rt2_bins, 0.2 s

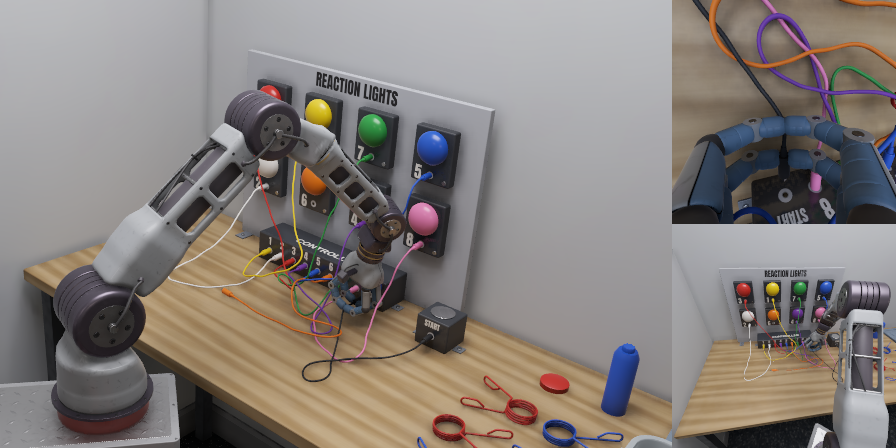R 583 -523 26, 21 17 -96, 75 60 27, 0, tips 18 -4 129, 18 6 129, -18 10 128, -18 -11 129. Base. Camera -925 -73 893, 89 -24 -39, -23 -97 8

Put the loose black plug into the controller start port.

0 129 127 128 127 126 127 255 128 128 128 128 128 128 128 128 128 128 128 128 128 128 128
